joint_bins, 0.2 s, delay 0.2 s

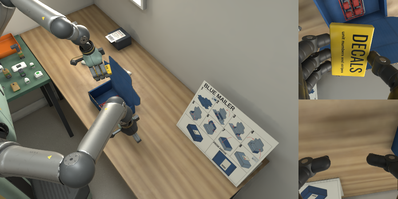R joints 115 47 -120 104 -63 9 48, 575 -244 133, 18 14 -98, -16 98 11, 47, tips 0 -33 129, 23 103 129, 0 32 131, -23 103 129. L joints 136 9 -113 93 -71 31 68, 556 11 325, 24 0 -97, 24 97 6, 50, tips 0 36 145, 23 -32 146, 0 -31 146, -23 -31 147. Torso joints 688. Base. Camera 362 -813 1200, 28 53 -80, 88 -47 0

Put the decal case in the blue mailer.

128 128 128 128 128 128 128 96 128 128 128 128 128 128 128 128 128 128 128 128 109 124 125 123 130 123 138 71 128 128 128 128 128 128 128 128 128 128 128 128 128 128 128 128
